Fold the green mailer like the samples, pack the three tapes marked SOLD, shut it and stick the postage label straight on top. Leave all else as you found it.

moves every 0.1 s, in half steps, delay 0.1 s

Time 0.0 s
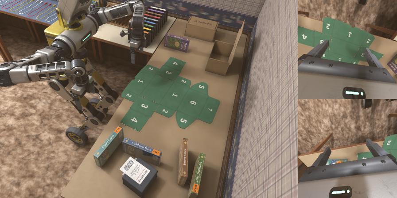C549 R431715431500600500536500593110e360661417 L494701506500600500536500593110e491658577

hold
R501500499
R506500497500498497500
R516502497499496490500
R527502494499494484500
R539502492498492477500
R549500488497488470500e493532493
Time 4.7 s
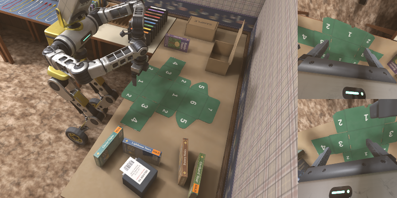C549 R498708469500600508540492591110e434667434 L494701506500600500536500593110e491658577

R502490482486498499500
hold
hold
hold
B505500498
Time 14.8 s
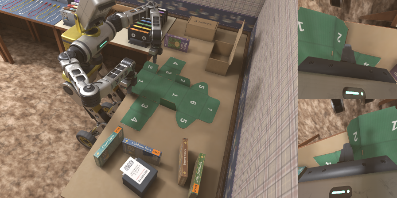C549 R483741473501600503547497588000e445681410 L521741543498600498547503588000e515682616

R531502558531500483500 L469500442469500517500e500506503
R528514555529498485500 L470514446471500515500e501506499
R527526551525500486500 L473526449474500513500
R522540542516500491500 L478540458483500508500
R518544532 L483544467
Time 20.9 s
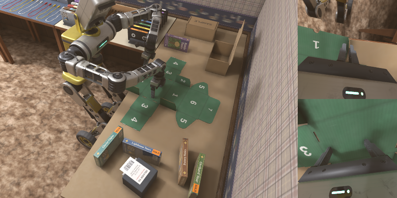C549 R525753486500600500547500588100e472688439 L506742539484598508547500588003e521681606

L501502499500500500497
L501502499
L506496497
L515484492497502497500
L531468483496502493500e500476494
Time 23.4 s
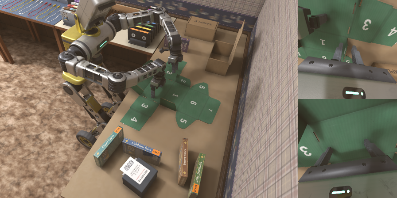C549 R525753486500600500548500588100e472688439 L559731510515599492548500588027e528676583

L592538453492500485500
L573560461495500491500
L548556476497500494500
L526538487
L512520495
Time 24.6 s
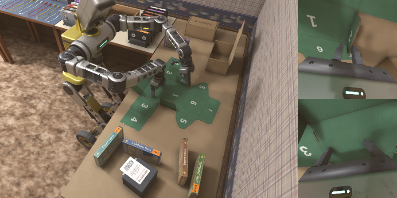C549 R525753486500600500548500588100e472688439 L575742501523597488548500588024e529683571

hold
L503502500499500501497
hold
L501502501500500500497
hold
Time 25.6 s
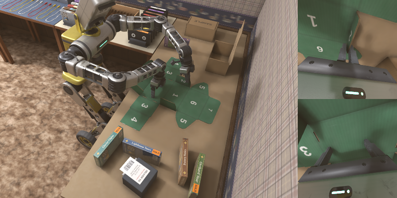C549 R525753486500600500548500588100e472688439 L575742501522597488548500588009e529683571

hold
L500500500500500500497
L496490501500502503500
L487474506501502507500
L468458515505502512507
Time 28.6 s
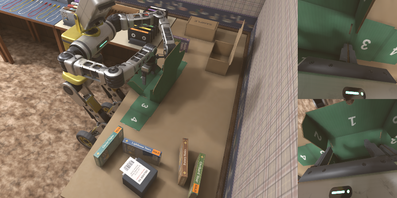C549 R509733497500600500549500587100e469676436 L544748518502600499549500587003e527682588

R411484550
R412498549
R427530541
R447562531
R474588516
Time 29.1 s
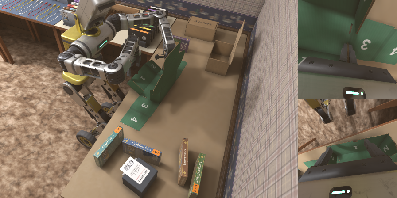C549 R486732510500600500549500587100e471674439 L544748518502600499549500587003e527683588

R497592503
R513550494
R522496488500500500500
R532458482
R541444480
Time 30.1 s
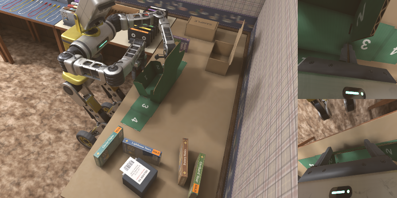C549 R497732504499600501548500588100e470675437 L544749518503600499548500587003e527683588

R541494480
R525500489
hold
hold
hold
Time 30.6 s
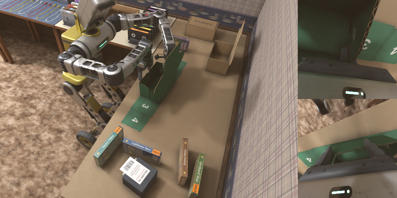C549 R505729499500600501548500588100e469675436 L544749518503600498549500587003e527683588

L503524500503500506521
R504502499 L503524500504498507500
R512504492500498500500 L494522505508498517500
R518508487 L484518512513498526500
R518514490 L481516515517500531500
R513516494500500500500 L479516516517500531500
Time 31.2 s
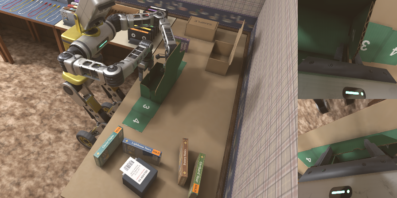C549 R506730498500600500547500588100e469675436 L543748518495600501547501588024e528683586

R509512498 L484518512513500523500
R506506497
hold
hold
R501502499499500501460 L495524507507500507476
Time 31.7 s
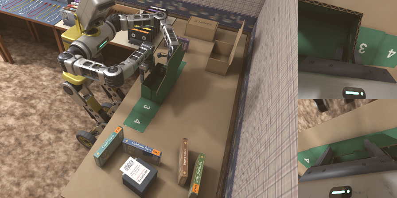C549 R508732497500600501547499588100e469676436 L541747519485599507547501588024e528683584

R501502499499500501460
R503502500500502500460
R503502500500500500460
R503502500500500500460
R500502500500500500477
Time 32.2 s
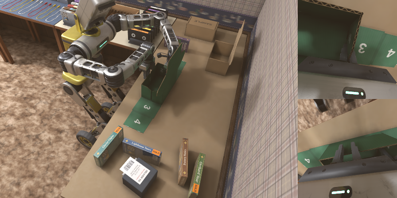C549 R508732497500600500547500588013e469676436 L541747519485599508547500588003e528683583

hold
hold
R503500497501498501500
R503500495501496501500
R497486497500494500500
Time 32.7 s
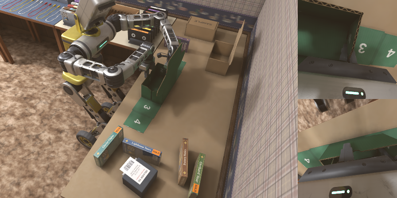C549 R508732497500600501546499589000e469676436 L541747519485599508547500588003e528683583

R483464505
R477446489
R480438445e465466458
R488448409e448474436
R492472389e440490430
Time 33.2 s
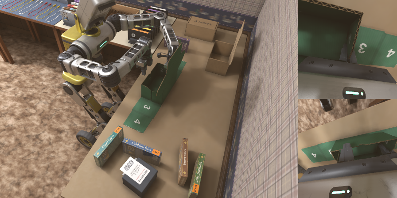C549 R503720490501600500544499590000e465671431 L541747519485599508547500588003e528683583

R495490384
R498494381
R499494382
R496494382
R496494382
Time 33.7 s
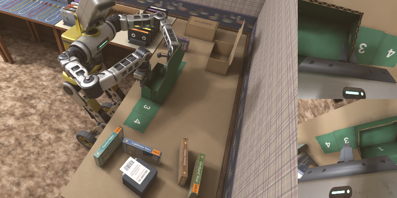C549 R501716456500600501544499590000e445672411 L541747519485599508547500588003e528683583

R496494382
R498494384
R498494384e457500479
R498500384
R496510385
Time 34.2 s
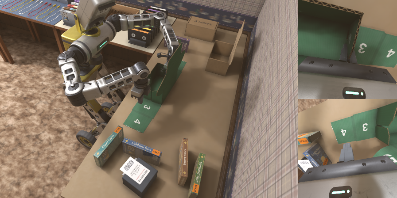C549 R500714428500600501544499590000e434674405 L541747519485599508547500588003e528683583

R493538399499500501500
R490572426
R490580453
R494560476
R498532491
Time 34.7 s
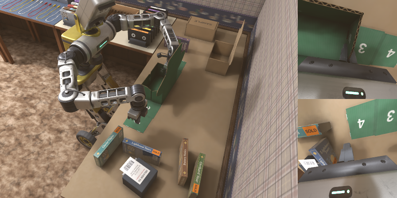C549 R497728407500600501544499590000e426680402 L541747519485599508547500588003e528683583

hold
hold
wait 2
R503502500
R506502500
hold
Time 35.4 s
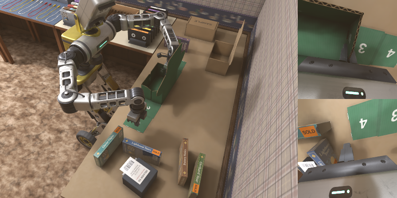C549 R497730407500600500544500590000e425681401 L541747519485599508547500588003e528683583

hold
hold
R503538497
R503574495
R504592496499502501500
R505586503e507526502
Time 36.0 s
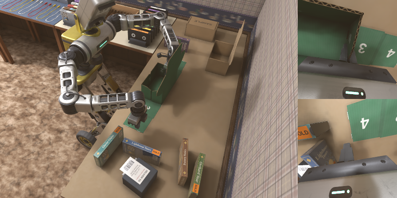C549 R497738406500600500544500590000e426684401 L541747519485599508547500588003e528683583

R505566506500500500500e504516502
R505540506
R505522506
R504516507
R505510509
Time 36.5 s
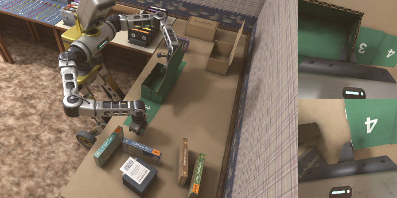C549 R498753408500600500545500589000e427689402 L541747519485599508547500588003e528683583

R508502512
R508490512
R507474510503500500500
R509458513515500492500
R512450519529498485500
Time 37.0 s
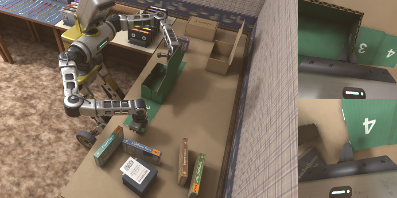C549 R499750409500600501545500589000e427688402 L541747519485599508547500588003e528683583

R514448525535498482500
R518450532538500482500
R522456539538500482500
R526464547536498484500
R529474562530498486500
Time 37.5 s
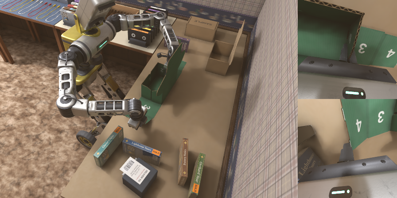C549 R501738414513595527543470585000e422688400 L541747520485599508547500588003e528683584

R529482568522500488500
R517490546
R508498517504500499500
hold
hold
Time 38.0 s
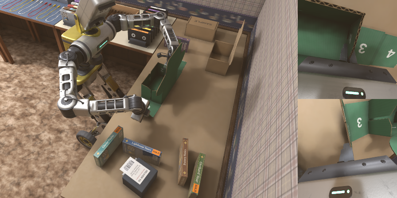C549 R506733426520589542540454579000e423689401 L541747520485599508547500588003e528683584

R499480514500500500540
R496458531500500500540
R492446539500500500540
R495450542500500500540e499474501
R504456558500500500540 L494526505504500510500
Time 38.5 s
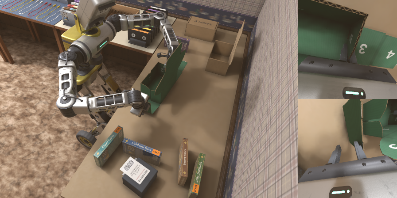C549 R505726431521589542540454579041e423687400 L541747520485599508547500588003e528683584

R517464576501498501520
R527476586
R531488588
R534504588500500500500
R536518586
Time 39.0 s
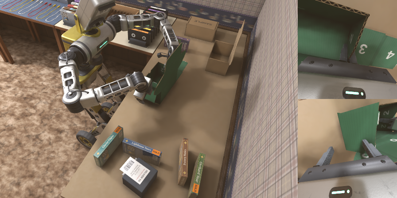C549 R509718450520588542540453579090e431682403 L541747520485599508548500588003e528683584

R537534580499500501500
R536542576494500503500e559498533
R535538568485500508500
R531526558477500510500
R519520536474500513500
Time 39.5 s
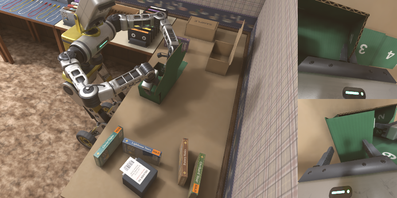C549 R518725471518591537541458581090e448682412 L541747520485599508548500588003e528683583

R509516513472500514500
R505524506471498515500 L493526504
R504532502468498515500
R501544499470500514500
R499552490475500511500
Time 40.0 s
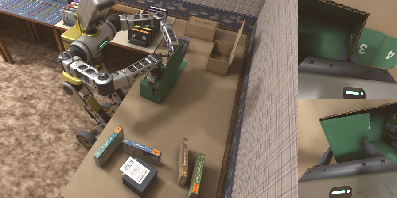C549 R521730476506599512544487589090e461676425 L541747520485598508548500588003e528683583

R491556475485500508500
R485554465
R482548459
R485538462
R491524475
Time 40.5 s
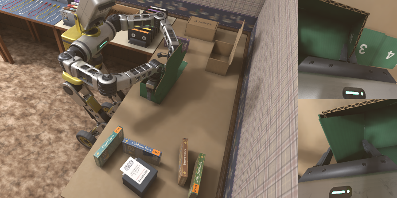C549 R517744469500600500545500589090e461681423 L541747520484598508548500588003e528683583

hold
hold
hold
R488506505500506500460
R478504512500512500460
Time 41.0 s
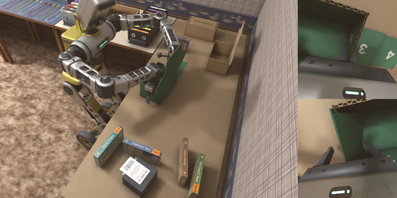C549 R516745467500600500545500589091e460681423 L541747520484598508548500588003e528683583

R481502512499508501460
R491500502499502501460
R497498500499500501460 L495526507
R497500494499500501477
R497506494
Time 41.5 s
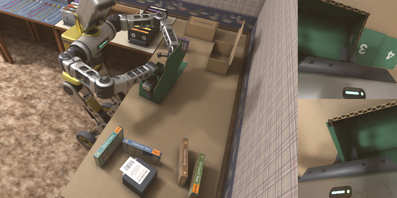C549 R514745470500600501550499587013e460681422 L541747519484598508549501587003e528683583

R500514497
R501524499
R500536500
R500538500
hold
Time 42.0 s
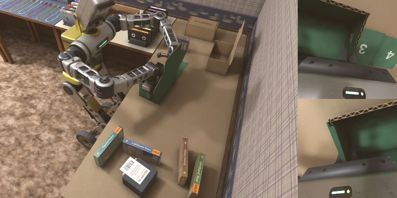C549 R513746469500600500550500587009e460681422 L541747519485599508549500587003e528683583

hold
hold
hold
hold
R500544500501498501509
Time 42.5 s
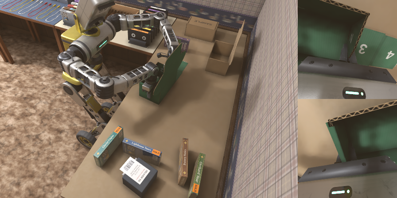C549 R513746469500600500550500587009e460681422 L541747519485599508549500587003e528683583

R500550500
R500552500501500501509
R500550500
R500550500
hold
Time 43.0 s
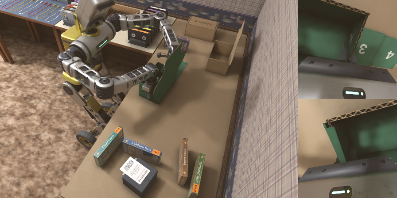C549 R514747469501600500550500587010e460682422 L541747519485598508549500587003e528683583

hold
R499548499
R499532499
R499518499
R500514500
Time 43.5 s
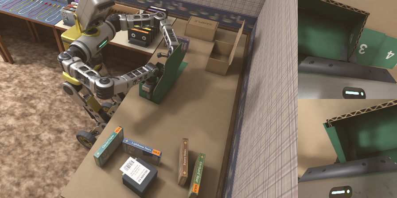C549 R513747469501600500550500587010e460682422 L541747519485598508549500587003e528683583

hold
hold
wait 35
R500514500501498501490 L497526508502496509529
L498518507501498504500
L503476506492502488500
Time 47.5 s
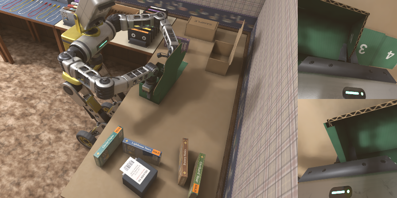C549 R513747469500600500550500587010e460682422 L541747519485599508548500587032e528683583

L506426500483506472500
L506390500486504475500
L504390507495502491500
L511406528
L526424550501498501500e484470533
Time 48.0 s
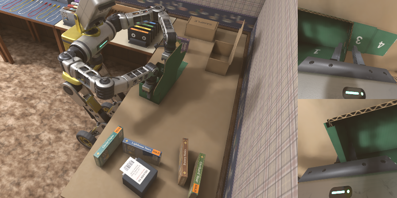C549 R513747469500600500550500587009e460682422 L541727520501600500551500586032e526675591

L543454575501488501500e480486550
L555482591501476501500e477500561
L560496600500470500500
L561496601500470500500
L561496601500472500500
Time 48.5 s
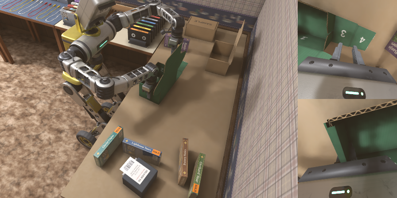C549 R513747469500600500550500587009e460682422 L552716540500600499539501592032e521672604

L560498600501472501500
L558506598503470500500
L556522595501470499500
L545556577500474500500
L533582554500480500500
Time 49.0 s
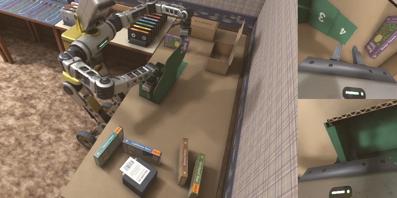C549 R513747469500600500550500587009e460682422 L568716567500600499513501599032e516675614

L520574528501488499500e495516510
L511546512501494499500
L505518503
L501508501
hold
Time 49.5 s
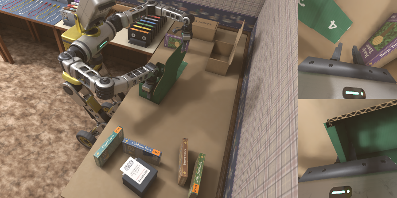C549 R513747469500600500550500587009e460682422 L573731575500600500502500600032e514679616

hold
L501500499
hold
L501520499500498500468
L500554500500496500500
L499580501
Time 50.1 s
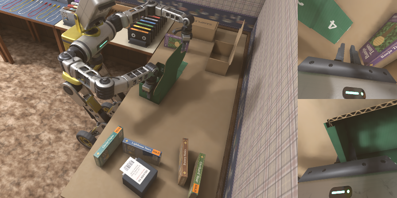C549 R513747469500600500550500587009e460682422 L573736575500600500501500600000e514681617

L499588499
L499576493
L498552491
L496532493
L497520494
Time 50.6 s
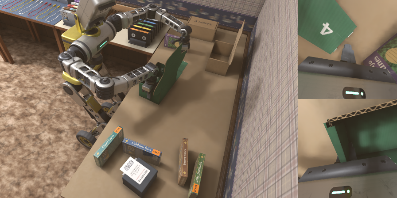C549 R513747469500600500550500587009e460682422 L572752574500600500500500600000e515685616

L498512491
L495506488
L495494488
L498480491
L496466490493500504500
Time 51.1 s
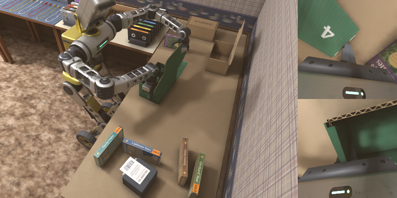C549 R513747469500600500550500587009e460682422 L571753572500600500500500600000e515686616

R500514500501500501500 L495456486479500513500
L493450480468500518500
L487450474465500521500
L483452467465500521500
L481458461466502519500
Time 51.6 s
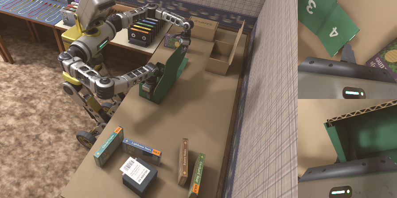C549 R513747469500600500550500587009e460682422 L569741569488597479498521598000e514685617

L473468449469502517500e501496499
L468478437474504513500e501498499
L472486445483504508500e501500499
L485494471
hold
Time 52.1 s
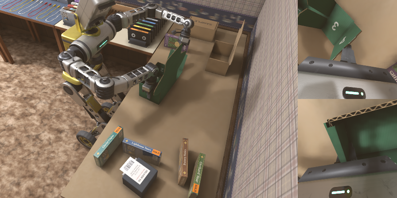C549 R513747469500600500550500587009e460682422 L562734557477589460497541591000e514684617

hold
hold
L489480491497510497540
L478458482496518493540
L471446477495522491540
L473448473493522490540
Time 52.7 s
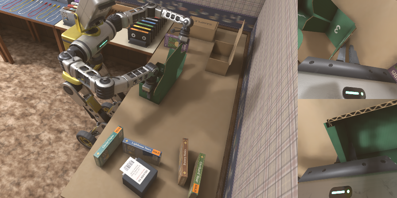C549 R513747469500600500550500587009e460682422 L560729555476588460504542591026e514683618

L471454453493522490540
L471462429493524490523
L469476415493526490500e522484467
Re503502503 L469488412493524490500
L468504413493522490500
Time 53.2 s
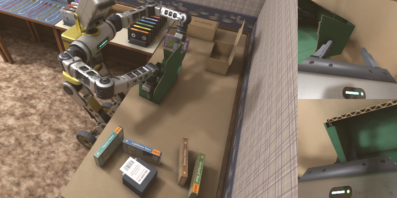C549 R513747469500600500550500587009e460682422 L551718541476588459527546584089e516680615

L466518415495520491500
L466534420499516493500
L466540426503510492500
L467538433513504491500
L470528443523500487500
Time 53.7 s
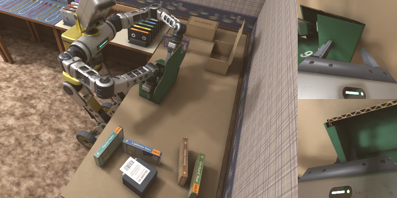C549 R513747469500600500550500587009e460681422 L541724517478590462545544578090e523679601

L482518465526500484500
L494516487526500484500
L500522497528500486500
L501530499531500483500
L501540501529500485500
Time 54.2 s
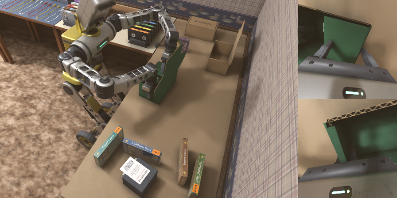C549 R513747469500600500550500587009e460681422 L537729511490598483549520585089e526675591

L505548506525500486500
L513554521515500492500
L521554532
L523548538
L519538534e496510525
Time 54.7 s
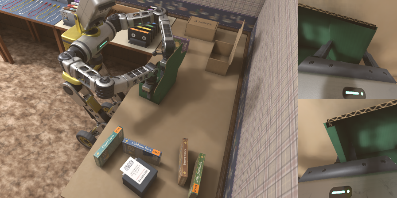C549 R513747469500600500550500587009e460681422 L540741515500600500550501587090e527677586

L513522521501500499500
hold
hold
hold
L503504503500500500460
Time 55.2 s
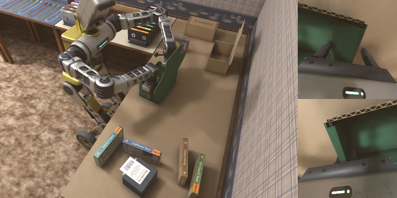C549 R513747469500600500550500587009e460681422 L542745519500600500550500587090e527678589

L503502503500500500460
L503500503499500501460
L504498504500500500460
L504496504500500500460
hold
